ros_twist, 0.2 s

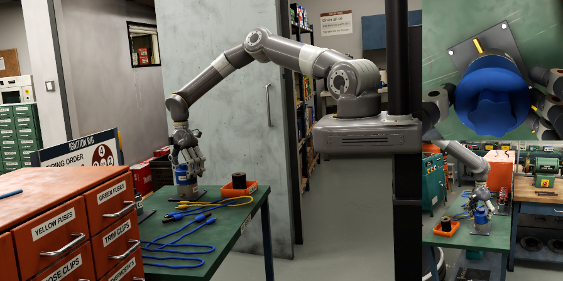R 725 -194 102, 0 0 -100, -90 44 0, 82, tips 0 -53 176, 30 49 178, 0 52 178, -30 50 178. Base. Camera -45 1403 502, 37 -91 -16, -93 -36 -9

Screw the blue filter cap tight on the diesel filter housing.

twist: {linear: {x: 0.000, y: 0.000, z: 0.000}, angular: {x: 0.00, y: 0.00, z: 0.00}}
gripper: {position: 0.066}
thumb: {thumb_x: 0.000, thumb_y: -0.033, thumb_z: 0.005}
index: {index_x: 0.000, index_y: 0.030, index_z: 0.005}
middle: {middle_x: 0.000, middle_y: 0.034, middle_z: 0.000}
ring: {ring_x: 0.000, ring_y: 0.030, ring_z: 0.005}
cmd_vel: {linear: {x: 0.000, y: 0.000}, angular: {z: 0.00}}
